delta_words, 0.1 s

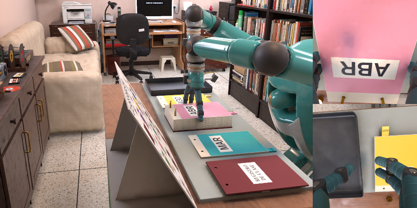R 158 349 1419, 0 100 0, 17 0 -98, 36, tips 0 -27 145, 12 26 147, -12 26 147. L 136 429 1118, -1 100 0, 18 0 -98, 126, tips 0 81 142, 12 -80 143, -12 -80 143. Base. Camera 488, 0 34 94, 100 0 0

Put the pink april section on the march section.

R right 0 close 1t500500500i500500500m500501500 L left 1 up 4 near 1 tipaway 0t500487506i500510504m500510504
